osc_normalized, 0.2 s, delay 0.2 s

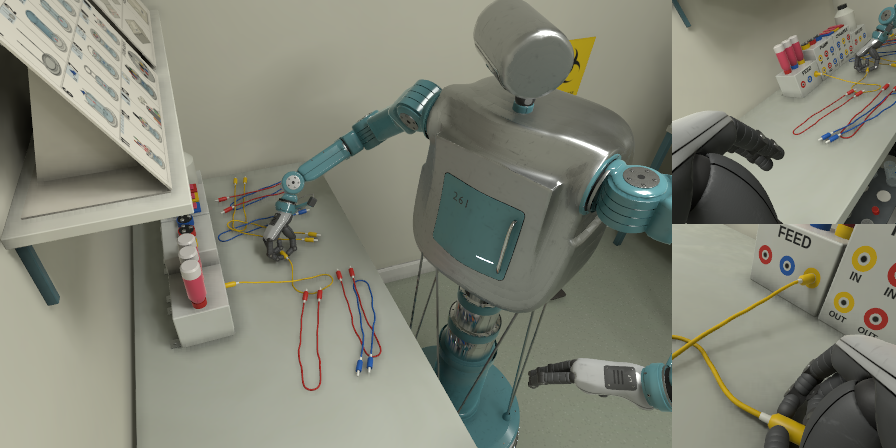R 327 -456 2, 2 43 -90, 100 -6 -1, 3, tips 18 33 106, 19 56 108, 6 44 66. L 292 327 250, -18 -34 -92, -64 75 -15, 96, tips 15 12 123, 21 -106 124, 4 -106 125. Base. Camera 884 410 978, -51 -58 -64, -75 66 0

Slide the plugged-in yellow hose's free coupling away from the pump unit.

[-0.038, 0.019, -0.009, 0.000, 0.000, 0.000, 0.99, 0.001, -0.010, 0.000, -0.004, 0.013, 0.003, 0.000, -0.006, 0.002, 0.000, 0.000, 0.000, 0.000, 0.000, 0.000, -1.00, 0.000, 0.000, 0.000, 0.000, 0.000, 0.000, 0.000, 0.000, 0.000, 0.000, 0.000, 0.000]
